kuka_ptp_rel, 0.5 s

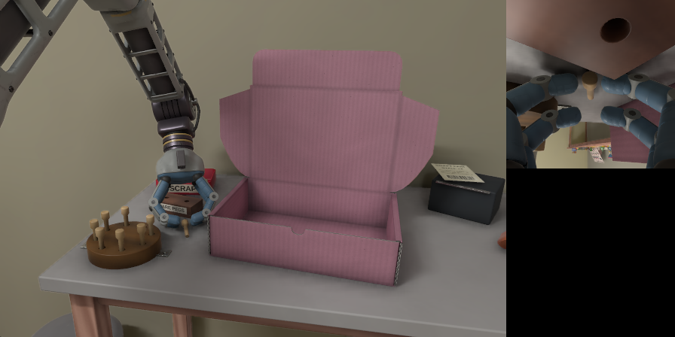R joints 3 44 96 -16 73 72, 779 -95 792, -52 -24 -82, 41 -91 1, 20, tips 19 -18 131, 18 18 130, -18 17 131, -18 -18 130. Torso joints 296. Camera 140 -336 1130, 93 17 -31, 18 -98 1

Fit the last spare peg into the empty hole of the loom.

PTP_REL {A1 0.01, A2 0.13, A3 0.01, A4 -0.02, A5 -0.13, A6 0.03}
GRIP(9.0)
SET_thumb({thumb_x 0.0, thumb_y 6.1, thumb_z -0.3})
SET_index({index_x 0.0, index_y -4.9, index_z -0.1})
SET_middle({middle_x 0.0, middle_y -5.4, middle_z 0.4})
SET_ring({ring_x 0.0, ring_y 5.8, ring_z -0.2})
